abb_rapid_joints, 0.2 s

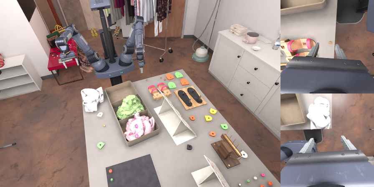R joints 17 -2 7 80 -19 97 -16, 357 -383 429, 3 0 -100, 5 -100 0, 92. L joints 9 10 9 122 -28 52 -78, 351 249 183, 0 0 -100, -99 11 0, 55. Torso joints 557. Base. Camera 1688 -116 1241, -68 17 -71, 30 95 -7
T_ROB_R: MoveAbsJ [16.5,-2.2,7.1,79.8,-19.1,96.6,-15.8], vmax, fine, tool0;
T_ROB_R: g_MoveTo 91.9;
T_ROB_L: MoveAbsJ [9.4,9.7,9.5,121.7,-28.1,52.3,-78.4], vmax, fine, tool0;
T_ROB_L: g_MoveTo 55.3;
Set_torso [557.3];
Set_base [0.0,0.0,0.0];

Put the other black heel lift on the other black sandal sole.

T_ROB_R: MoveAbsJ [13.9,3.0,9.3,77.3,-19.0,91.5,-15.5], vmax, fine, tool0;
T_ROB_R: g_MoveTo 71.0;
Set_base [0.0,-0.1,0.0];
